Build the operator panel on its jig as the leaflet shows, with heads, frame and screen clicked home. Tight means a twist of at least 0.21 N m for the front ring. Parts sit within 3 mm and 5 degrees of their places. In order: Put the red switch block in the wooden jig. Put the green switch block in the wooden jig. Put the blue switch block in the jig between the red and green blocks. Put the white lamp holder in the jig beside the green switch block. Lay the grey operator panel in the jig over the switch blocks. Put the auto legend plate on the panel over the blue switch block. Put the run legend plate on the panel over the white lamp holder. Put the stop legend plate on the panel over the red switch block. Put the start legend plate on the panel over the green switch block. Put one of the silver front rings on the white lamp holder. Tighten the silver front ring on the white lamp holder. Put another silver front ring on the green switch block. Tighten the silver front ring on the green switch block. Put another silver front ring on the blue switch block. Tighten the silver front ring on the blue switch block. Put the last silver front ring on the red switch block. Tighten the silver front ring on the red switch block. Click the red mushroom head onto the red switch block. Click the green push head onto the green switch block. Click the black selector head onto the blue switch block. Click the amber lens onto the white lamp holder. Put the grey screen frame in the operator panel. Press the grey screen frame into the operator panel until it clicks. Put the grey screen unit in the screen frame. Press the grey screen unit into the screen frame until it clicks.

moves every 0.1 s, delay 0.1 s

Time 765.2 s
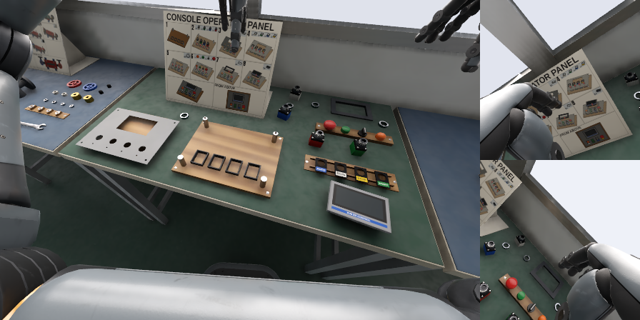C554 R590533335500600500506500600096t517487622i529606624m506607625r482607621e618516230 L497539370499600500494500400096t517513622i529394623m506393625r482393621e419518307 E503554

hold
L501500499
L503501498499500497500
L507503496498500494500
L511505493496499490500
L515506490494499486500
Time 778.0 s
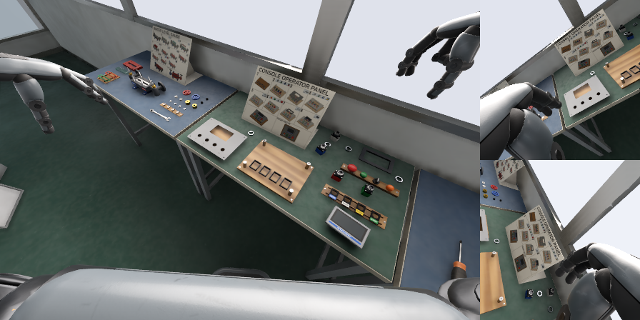C554 R593552338500600499490501600066t517505624i527587625m506587625r487540567e616513227 L407562329500600500452500412096t517513622i529394623m506393625r482393621e371562238 E503554

R512562510500487500500t500503500
R512562510500486500500t500502500i500498500m500497500
R511563510500486500500t500513499i499493500m500492499r500500498
R511562510501487500500t500499500i500499500m500499500r500499500
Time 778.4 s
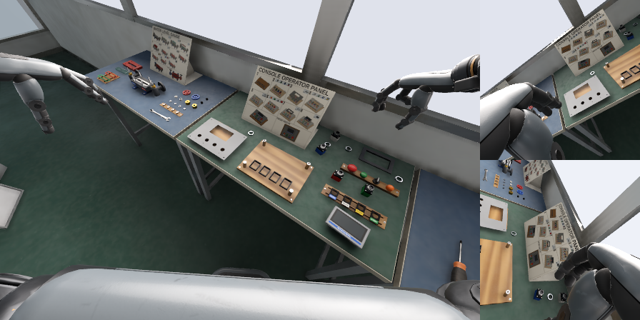C554 R597575342500600499473501596058t517510624i527583625m506584625r487540567e620519232 L407562329500600500452500412096t517513622i529394623m506393625r482393621e371562237 E503554

R512562510501487499500t500497500i500502500m500502500r500500501
R512562509500487499500r500500501
R511562509500486500500
R511561509500486500500
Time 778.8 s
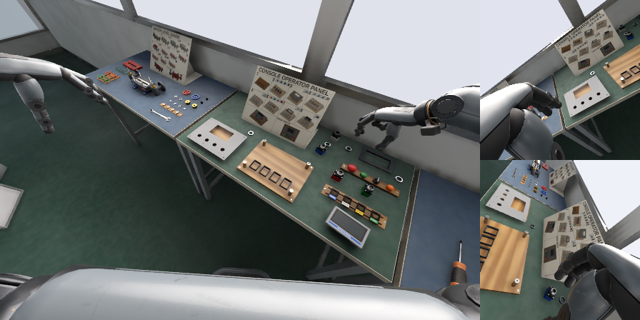C554 R603606347500600499451500587055t517511624i527583625m506583624r487540567e625535241 L407562329500600500452500412096t517513622i529394623m506393625r482393621e371562237 E503554

R511562509500487500500
R511562509500487499500
R511562509501486499500
R510555509501487500500
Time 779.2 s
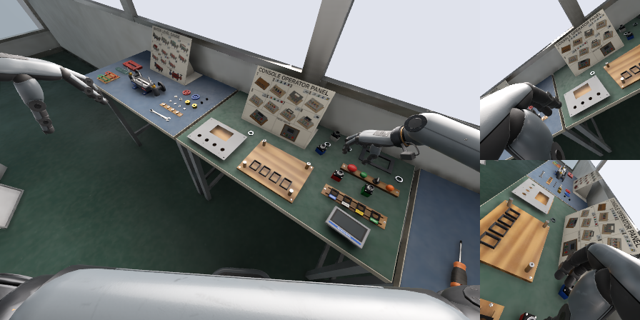C554 R607630350499600499436500577056t517510624i527583625m506583624r487540567e625556251 L407562329500600500452500412096t517513622i529394623m506393625r482393621e371562237 E503554

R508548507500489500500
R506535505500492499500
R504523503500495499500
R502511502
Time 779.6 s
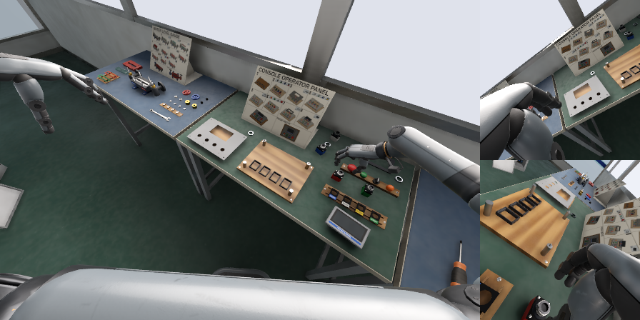C554 R610653354499600499423500564056t517510624i527583625m506583624r487540567e618573261 L407562329500600500452500412096t517513622i529394623m506393625r482393621e371562237 E503554

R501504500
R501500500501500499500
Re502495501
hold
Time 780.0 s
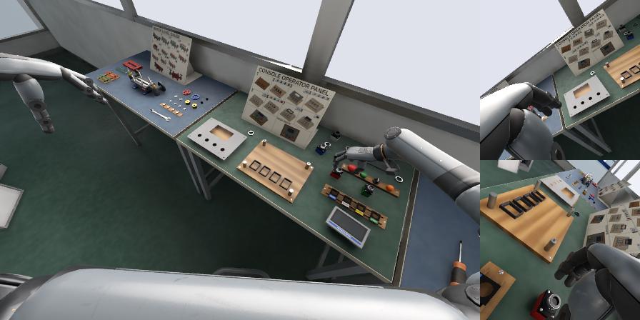C554 R611658355500600500421500561056t517510624i527583625m506583624r487540567e616575263 L407562329500600500452500412096t517513622i529394623m506393625r482393621e371562237 E503554

hold
R500491500
R500482500
R500471500
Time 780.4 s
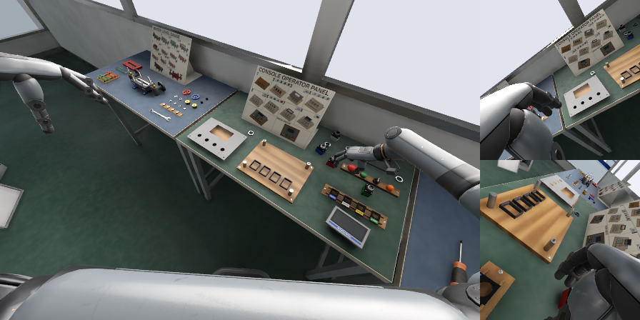C554 R611657355500600500421500561056t517510624i527583625m506583624r487540567e617573263 L407562329500600500452500412096t517513622i529394623m506393625r482393621e371562237 E503554

R500462500
R500452500
R499448500
R499452500
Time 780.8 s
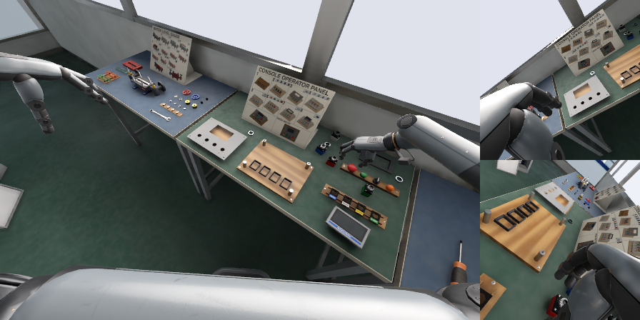C554 R611640355500600500421500562056t517510624i527583625m506583624r487540567e621565259 L407562329500600500452500412096t517513622i529394623m506393625r482393621e371562237 E503554

R500459500
R500470500
R500480501e501490500
R500491501e500494501
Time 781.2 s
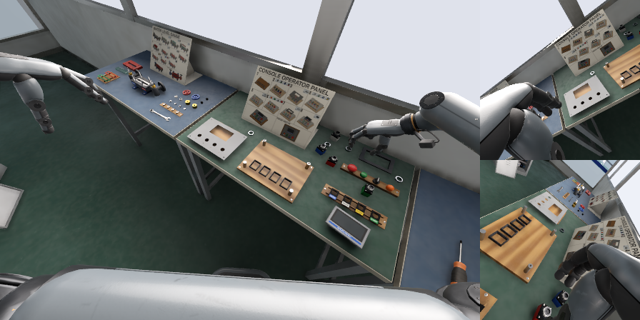C554 R611622355501600500421500562056t517510624i527583625m506583624r487540567e623557256 L407562329500600500452500412096t517513622i529394623m506393625r482393621e371562238 E503554

R500497500e500498501
hold
hold
hold
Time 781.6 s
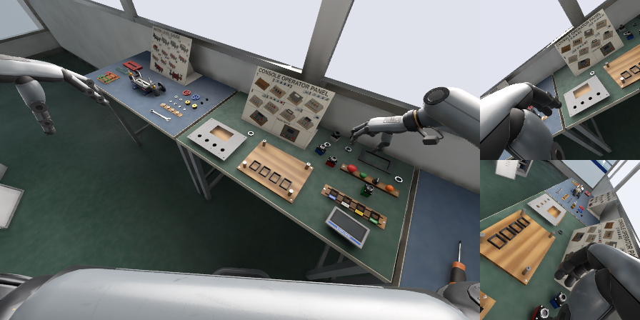C554 R611621355500600500421500562056t517510624i527583625m506583624r487540567e623556256 L407562329500600500452500412096t517513622i529394623m506393625r482393621e371562237 E503554

hold
hold
R501500499
hold
R500500500
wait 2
B504500504
B516500517
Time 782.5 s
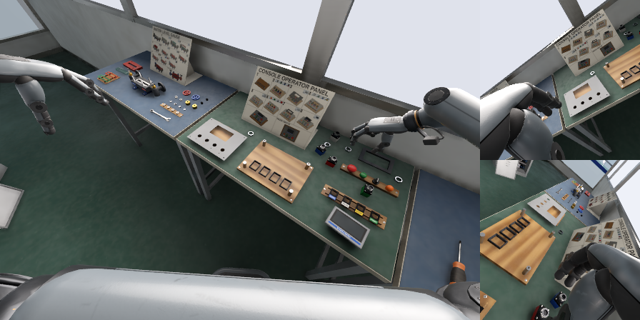C554 R612621355500600500421500562056t517510624i527583625m506583624r487540567e623556256 L407562329500600500452500412096t517513622i529394623m506393625r482393621e371562237 E503554

B531501535
R498502506 L498503506 B544502549
R497504509 B551502555
R497503507 B551502553
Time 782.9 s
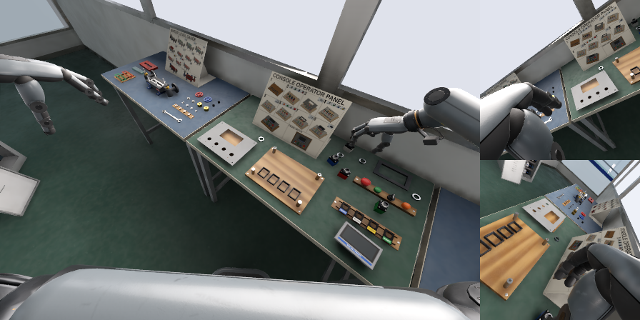C553 R611620356500600501421499562056t517510624i527583625m506583624r487540567e622556264 L406562330500600501452501412096t517513622i529394623m506393625r482393621e370563240 E503554

B544502547
B531501534
L500496491 B515500514
R503496491 L502496492 B506500495
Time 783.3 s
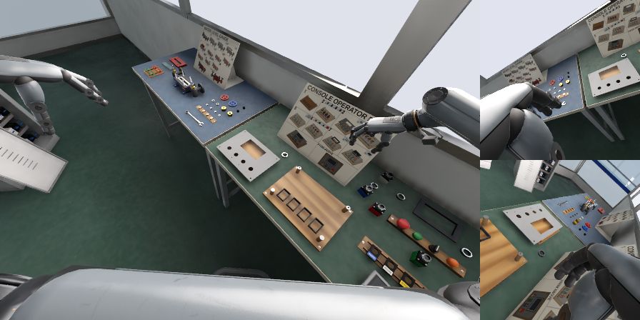C554 R611621354500600499421501561056t517510624i527583625m506583624r487540567e623556254 L406563329500600499452500412096t517513622i529394623m506393625r482393621e371562234 E503554

B509500480
R503500498 B517500465
R502503504 L502502507 B525499451
B531498440
